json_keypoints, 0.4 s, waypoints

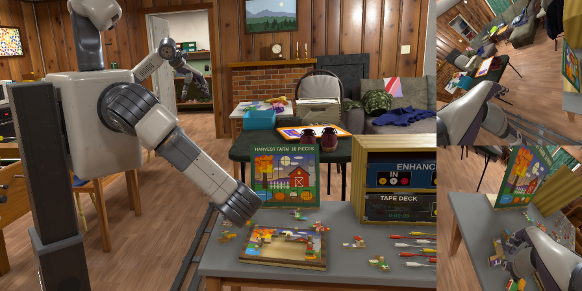R 452 -42 42, 0 0 -100, 98 -22 0, 18, tips 15 30 124, 24 63 125, 6 63 125, -10 40 66, -21 39 59. L 551 295 446, 0 0 -100, -100 0 0, 96, tips 15 12 123, 21 -106 124, 4 -106 125, -13 -107 122, -28 -104 102. Base. Camera -242 -1014 611, 55 80 -25, 82 -57 -6
{"right": {"points": [451.7, -42.4, 162.3, 433.1, -37.9, 42.3, 470.0, -46.2, 42.3], "thumb": [14.7, 30.4, 124.0], "index": [23.6, 63.3, 125.1], "middle": [6.0, 63.2, 125.3], "ring": [-10.0, 40.0, 65.8], "little": [-21.2, 39.1, 59.4]}, "left": {"points": [550.6, 295.5, 566.4, 492.6, 295.4, 446.4, 608.6, 295.5, 446.4], "thumb": [15.1, 12.0, 123.1], "index": [21.1, -105.7, 124.2], "middle": [4.0, -106.2, 125.3], "ring": [-12.5, -106.9, 121.5], "little": [-28.1, -104.4, 102.2]}, "base": [0.0, 0.0, 0.000]}

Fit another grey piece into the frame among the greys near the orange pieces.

{"right": {"points": [452.1, -42.6, 144.2, 437.1, -39.0, 24.2, 466.7, -45.6, 24.1], "thumb": [14.8, 34.4, 124.0], "index": [23.6, 59.3, 125.1], "middle": [6.0, 58.2, 125.3], "ring": [-10.2, 40.7, 65.0], "little": [-21.7, 39.1, 59.4]}, "left": {"points": [550.7, 295.6, 566.4, 492.6, 295.5, 446.4, 608.6, 295.6, 446.3]}, "base": [0.1, 0.1, 0.000]}
